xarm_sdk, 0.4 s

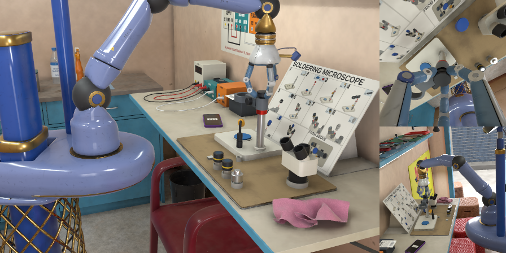R 569 70 211, 1 0 -100, -71 -71 -1, 28, tips 0 -22 146, 19 6 145, -18 16 146. Base. Camera 397 -1118 507, -4 95 -32, 100 4 -1
arm.set_servo_cartesian([568.8, 70.1, 210.7, -179.6, -0.7, -45.1])
arm.set_gripper_position(168)
arm.move_thumb(0.0, -21.6, 145.7)
arm.move_index(19.1, 6.3, 145.0)
arm.move_middle(-18.4, 15.9, 145.8)
base.move(0.0, 0.0, 0.0)

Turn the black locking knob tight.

arm.set_servo_cartesian([567.4, 70.9, 211.3, -179.7, -0.7, -45.7])
arm.set_gripper_position(190)
arm.move_thumb(0.0, -23.9, 146.0)
arm.move_index(21.6, 6.5, 145.6)
arm.move_middle(-19.2, 17.8, 146.1)
base.move(0.0, 0.1, 0.0)
